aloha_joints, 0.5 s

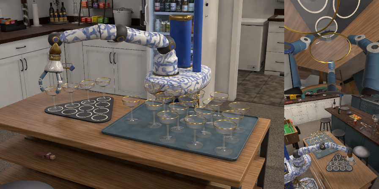R joints 21 68 -42 38 46 75 -57, 641 -362 115, 19 -2 -98, 97 18 18, 79, tips 0 -49 147, 40 23 146, -42 24 146. Torso joints 589. Base. Camera 1925 849 633, -84 -45 -31, -47 88 -2
[0.369, 1.180, -0.740, 0.664, 0.805, 1.301, -1.002, 0.56, 0.000, -0.049, 0.147, 0.040, 0.023, 0.146, -0.042, 0.024, 0.146, 0.589, 0.000, 0.000, 0.000]

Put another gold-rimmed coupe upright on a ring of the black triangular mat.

[0.369, 1.180, -0.740, 0.664, 0.805, 1.301, -1.002, 0.65, 0.000, -0.054, 0.147, 0.047, 0.027, 0.146, -0.047, 0.027, 0.146, 0.589, 0.000, 0.000, 0.000]
